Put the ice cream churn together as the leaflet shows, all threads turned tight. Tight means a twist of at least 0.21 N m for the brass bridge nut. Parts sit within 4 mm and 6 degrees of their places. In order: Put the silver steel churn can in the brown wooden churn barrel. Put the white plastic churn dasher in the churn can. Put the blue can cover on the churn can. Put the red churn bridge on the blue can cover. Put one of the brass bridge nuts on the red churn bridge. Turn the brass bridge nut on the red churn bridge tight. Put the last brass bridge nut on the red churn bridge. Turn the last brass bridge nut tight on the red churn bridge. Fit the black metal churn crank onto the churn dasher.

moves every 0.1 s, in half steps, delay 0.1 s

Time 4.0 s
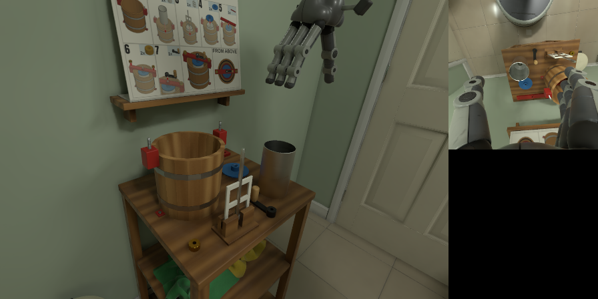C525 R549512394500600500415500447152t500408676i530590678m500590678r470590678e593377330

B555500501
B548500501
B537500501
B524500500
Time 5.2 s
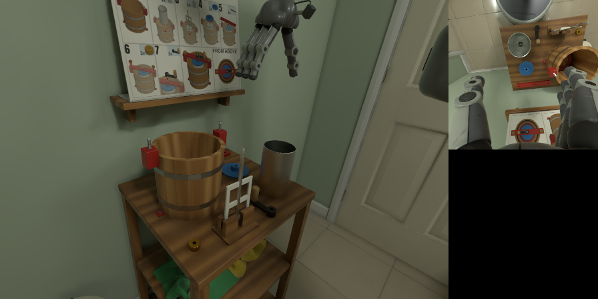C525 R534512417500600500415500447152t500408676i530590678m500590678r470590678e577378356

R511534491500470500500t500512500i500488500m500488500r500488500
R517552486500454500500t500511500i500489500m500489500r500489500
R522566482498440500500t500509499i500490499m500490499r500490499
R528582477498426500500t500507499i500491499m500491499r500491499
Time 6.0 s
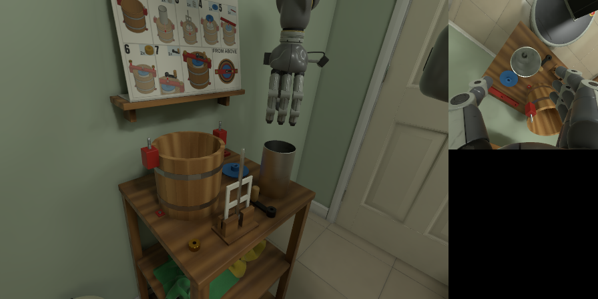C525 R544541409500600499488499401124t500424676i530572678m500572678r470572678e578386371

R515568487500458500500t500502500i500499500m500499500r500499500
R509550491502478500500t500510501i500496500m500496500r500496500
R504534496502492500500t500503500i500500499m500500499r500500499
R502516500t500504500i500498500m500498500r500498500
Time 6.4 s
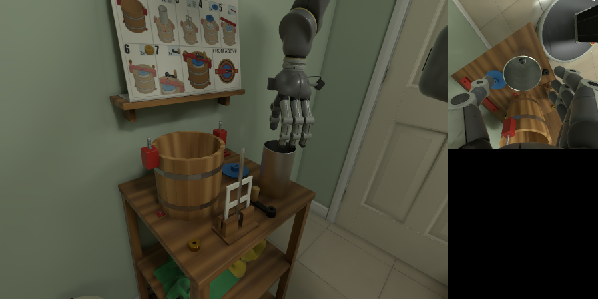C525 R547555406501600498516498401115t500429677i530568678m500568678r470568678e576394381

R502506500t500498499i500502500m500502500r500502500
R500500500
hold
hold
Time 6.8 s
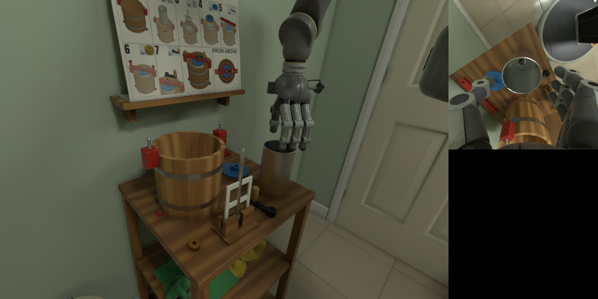C525 R547556406501600499517499401117t500429676i530569678m500569678r470569678e575396382

hold
R500514500
R498530500
R496540500
R498540500
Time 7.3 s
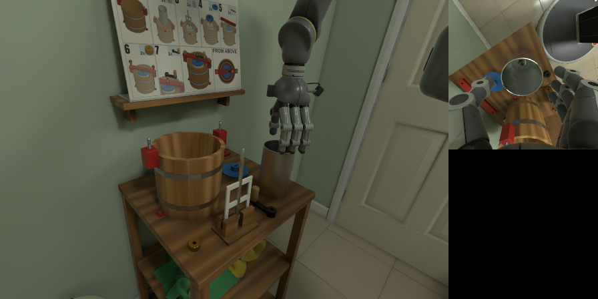C525 R546561406501600499516498401117t500428676i530569678m500569678r470569678e572400384

R500534500
R500524500
R500512500
hold
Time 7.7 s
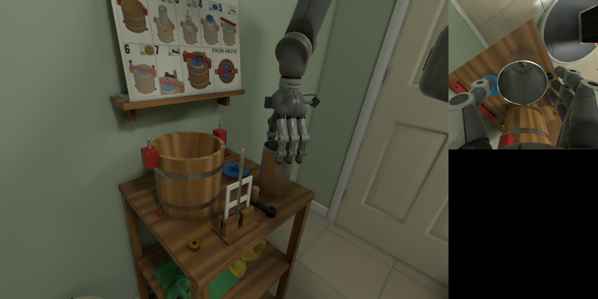C525 R546567406501600498516498401117t500428676i530569678m500569678r470569678e570404387

hold
Rt500505500i500497500m500497500r500497500
Rt500513500i500489500m500489500r500489500
Ri500489500m500489500r500489500
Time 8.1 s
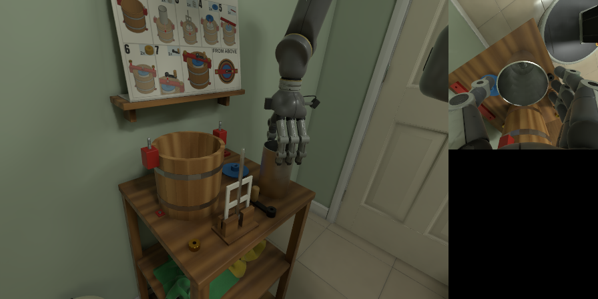C525 R546567406501600499516499401116t500429676i530569678m500569678r470569678e569404387

Ri500489500m500489500r500489500
Rt500501500i500489500m500489500r500489500
Rt500496500i500499500m500499500r500499500
Rt500505501i500499500m500497500r500499500
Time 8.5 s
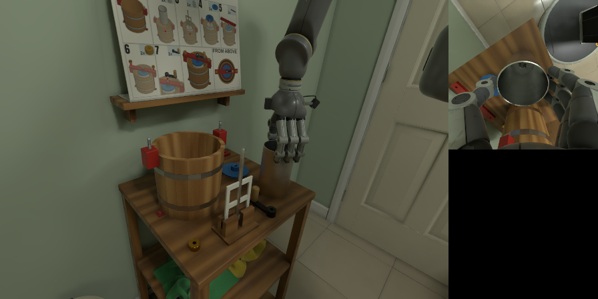C525 R546567406501600499516499401095t500439676i530554678m500557678r470554678e569404387

Rt500516500i500496500m500494500r500496500
Rt500518500i500493500m500490500r500493500
R500500498498500500500t500517499i500488499m500483499r500488499
Rt500520498i500488499m500479499r500488499
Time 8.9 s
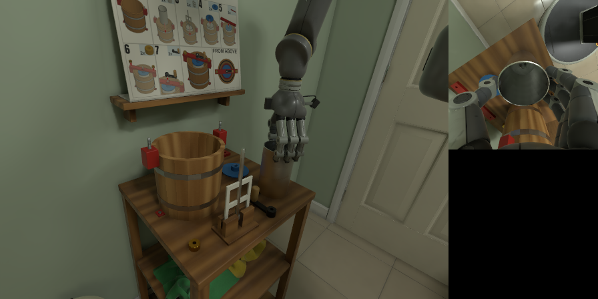C525 R546567406501600499516499401093t500442677i530551678m500558678r470551678e569404387

Rt500521498
R500500500r500491499
hold
R500490500
R500480500
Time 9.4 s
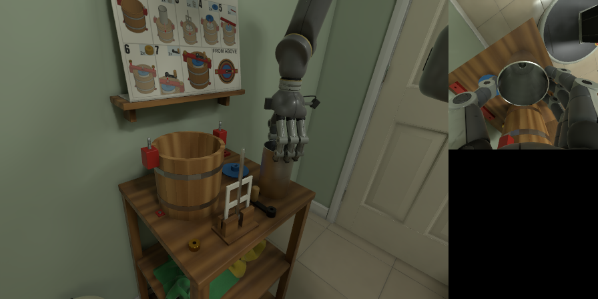C525 R546567406501600498516498401092t500441676i530549678m500556678r470549678e570404387

R500470500
R498464500500502500500
R494454499500506500500e511466473
R487442495500512500500
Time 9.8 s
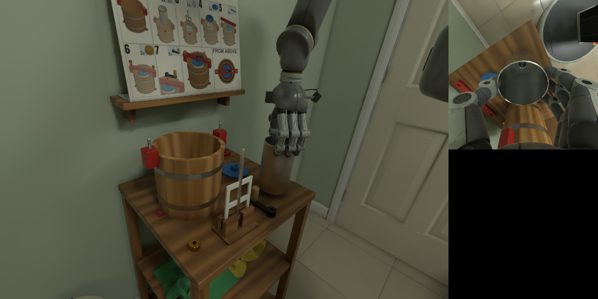C525 R546562406501600498516498401092t500441676i530549678m500556678r470549678e573400385

R475428486500526500500
R464420481500538500500
R452414477500548500500
R443408473498556500500
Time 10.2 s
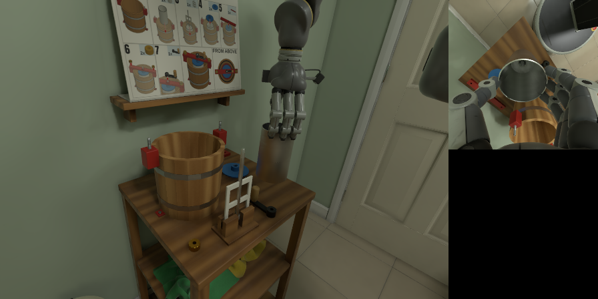C525 R541547404500600499497499400092t500441676i530549678m500556678r470548678e574390374

R439406472498560500500
R437408472500564500500
R435410470500566500500
R433410470498566500500
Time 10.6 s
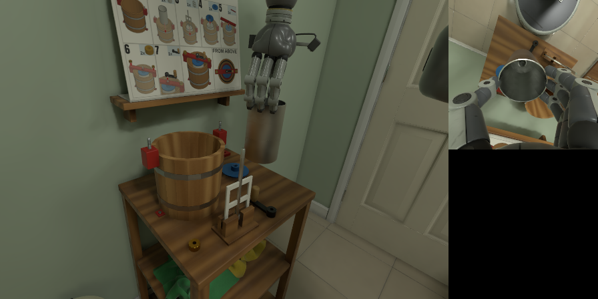C525 R528527397499600499452498412092t500441676i530549678m500556678r470547678e574379357

R431416473498566500500
R427426475500568500500
R424446479500566498500
R420464486498562500500
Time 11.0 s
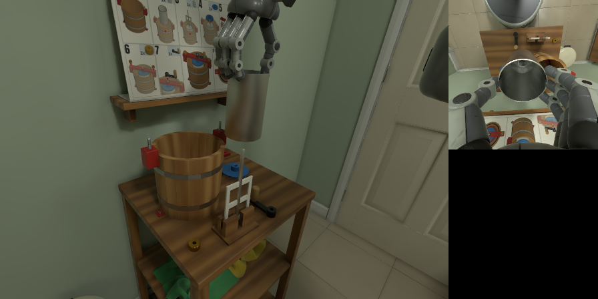C525 R510507390498600500412498453092t500441676i530549678m500556678r470547678e571375344

R413486492498560500500
R407502499500560500500
R409516499500554500500e430534505
R420522500500544502500e434534502
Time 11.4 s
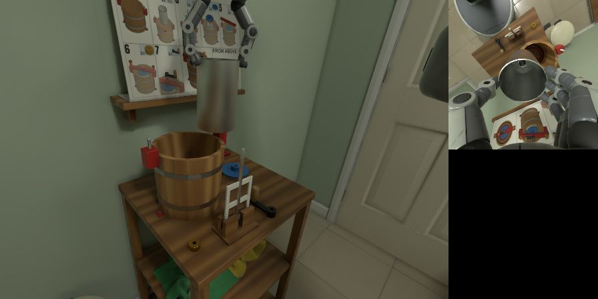C525 R493504389499600500400499493092t500441676i530549678m500556678r470547678e562379345

R440532500500532502500e448532505
R462544502500522502500
R480560502500512502500
R492570503502504502500
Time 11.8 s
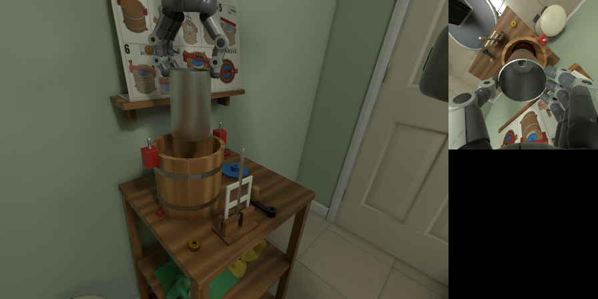C525 R479512389499600500402499520092t500441676i530549678m500556678r470547678e549387346

R500574502
R504574500
R504574500
R502574500
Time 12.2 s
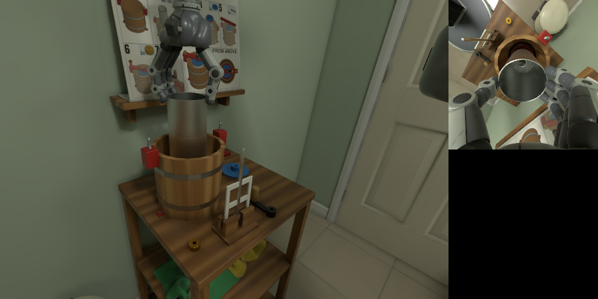C525 R478528389499600500402499522092t500441676i530549678m500556678r470547678e542394350

R500574500
R502570500
R502562500
R502552500
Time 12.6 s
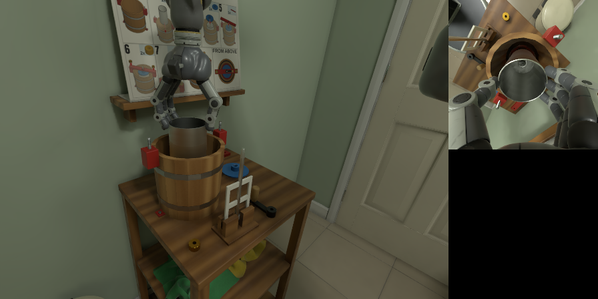C525 R478545389499600500402499522092t500441676i530549678m500556678r470547678e535403354

R500538500
R500526500
R502512500
hold
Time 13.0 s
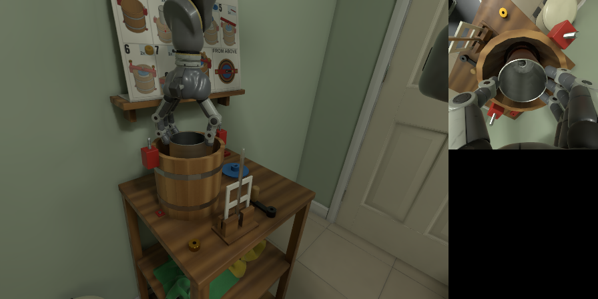C525 R478555389499600500402499522092t500441676i530549678m500556678r470547678e532409357

hold
hold
R500498500
R500502502
R500506502
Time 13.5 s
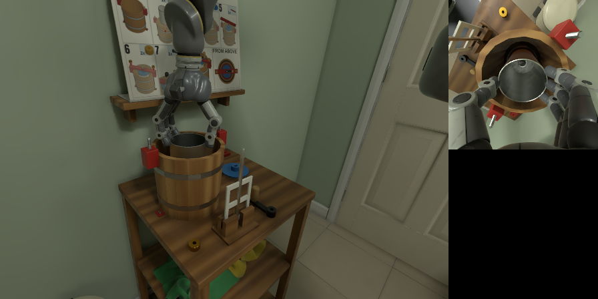C525 R478555389498600501402498522092t500441676i530549678m500556678r470547678e532409357

R500508504
R500508504
R502508502
R502508500
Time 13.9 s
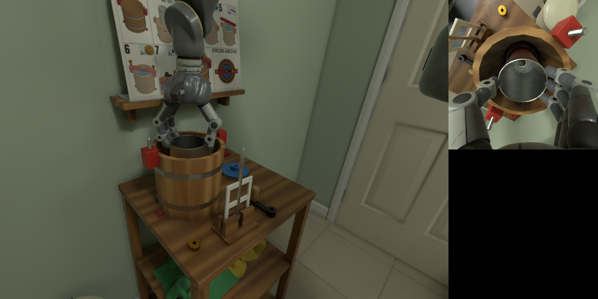C525 R478557390498600501402498522092t500441676i530549678m500556678r470547678e531410358

R502506500
R500506500
R500508500
R500508500
